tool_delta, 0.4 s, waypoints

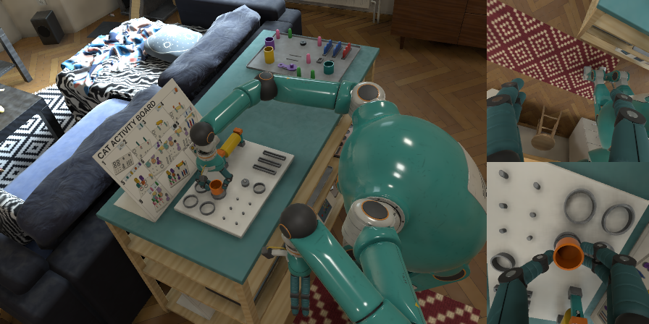R -245 1058 913, -1 100 0, -98 -1 19, 36, tips 0 -27 145, 12 26 146, -12 26 147. L 7 916 476, 0 100 0, 18 0 98, 126, tips 0 75 145, 12 -74 147, -12 -74 147. Base. Camera 1923, -11 72 69, 99 14 0

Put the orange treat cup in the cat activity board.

R499499510501502500485t500513496i500491498m500490497 L500500500
